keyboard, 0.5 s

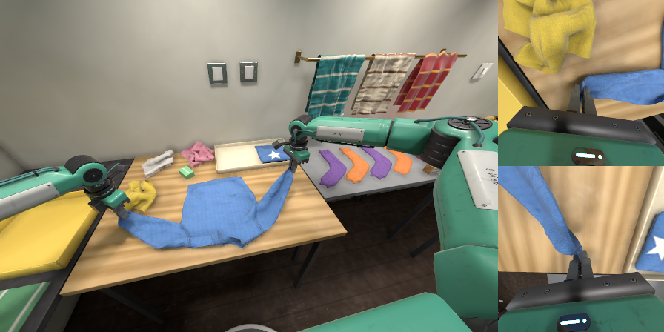R 191 473 563, 0 100 1, -41 0 91, 3. L -444 502 349, 0 100 1, 94 0 -34, 5. Base. Head -12 38. Camera 1341, 0 62 78, 100 0 0

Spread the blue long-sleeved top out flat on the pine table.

R> a35 r29 w7 e20 z2 L> x2
